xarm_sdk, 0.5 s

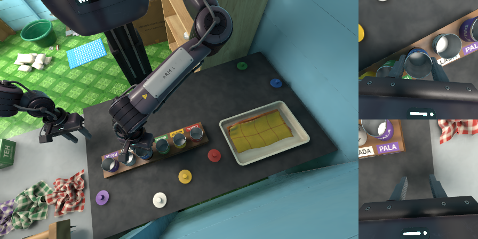R 291 -311 110, 20 -2 -98, -15 -99 -1, 47. L 439 -104 84, 16 -12 -98, -60 -80 0, 51. Base. Camera 654 14 693, -41 10 -91, 40 91 -8
right.set_servo_cartesian([290.7, -311.2, 110.2, -179.6, -11.7, -8.4])
right.set_gripper_position(360)
left.set_servo_cartesian([439.4, -103.9, 84.2, 179.9, -11.5, -37.1])
left.set_gripper_position(396)
base.move(0.0, 0.0, 0.0)

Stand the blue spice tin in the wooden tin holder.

right.set_servo_cartesian([290.9, -311.3, 110.1, -179.6, -11.7, -8.4])
left.set_servo_cartesian([440.0, -101.5, 83.9, 179.9, -11.5, -37.1])
left.set_gripper_position(319)
